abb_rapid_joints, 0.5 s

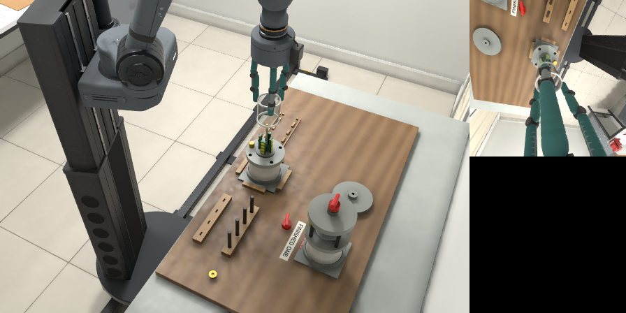R joints 56 -70 13 116 -15 59 47, 442 -57 290, 1 1 -100, -76 -65 -1, 58. Torso joints 907. Base. Camera 482 -1012 1070, -9 69 -72, 99 13 0
MoveAbsJ [56.4,-70.0,13.2,116.1,-15.1,58.8,46.9], vmax, fine, tool0;
g_MoveTo 58.4;
Set_torso [906.6];
Set_base [0.0,0.0,0.0];

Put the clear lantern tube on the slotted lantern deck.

MoveAbsJ [58.0,-71.1,19.4,120.8,-11.8,46.1,49.9], vmax, fine, tool0;
g_MoveTo 55.4;
Set_base [-0.1,-0.2,0.0];
